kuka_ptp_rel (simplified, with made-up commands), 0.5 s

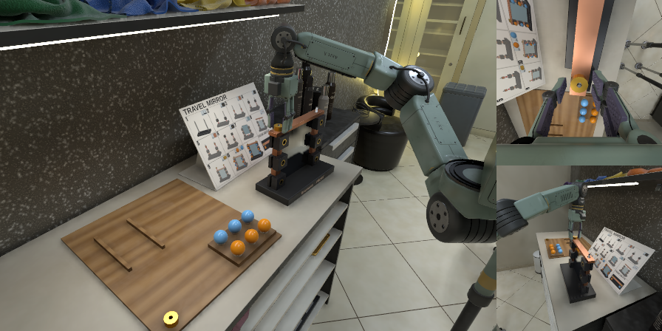R joints 54 120 -79 78 -62 107 119, 742 -82 254, -1 -1 -100, -100 -2 1, 44. Torso joints 618. Base. Camera 295 705 625, 50 -71 -50, -81 -59 1

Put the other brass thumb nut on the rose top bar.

PTP_REL {A1 -2.60, A2 1.49, A3 0.76, A4 -2.50, A5 1.30, A6 2.26, A7 -1.75}
GRIP(50.1)
